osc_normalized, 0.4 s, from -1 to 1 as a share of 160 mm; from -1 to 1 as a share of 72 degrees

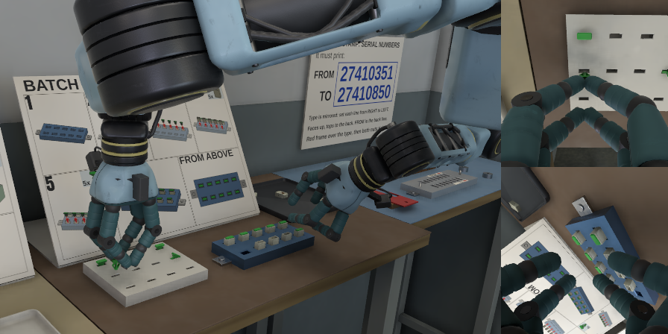R 348 -102 66, 73 -12 -67, -43 69 -59, 37, tips 19 -26 111, 19 27 111, -19 17 131, -19 -17 131. L 481 200 58, 0 0 -100, -29 -96 0, 0, tips 18 7 131, 19 -7 131, -19 -6 130, -19 6 130. Base. Camera 2 727 394, 46 -84 -27, -86 -50 8

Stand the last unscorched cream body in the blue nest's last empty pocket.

[-0.028, -0.100, 0.019, 0.413, 0.055, -0.411, 0.35, 0.000, 0.000, 0.000, 0.000, 0.000, 0.000, 0.000, 0.000, 0.000, 0.000, 0.000, 0.000, -0.042, -0.084, 0.065, 0.000, 0.000, 0.000, 1.00, 0.000, 0.000, 0.000, 0.000, 0.000, 0.000, 0.000, 0.000, 0.000, 0.000, 0.000, 0.000, 0.000, 0.000, 0.000]
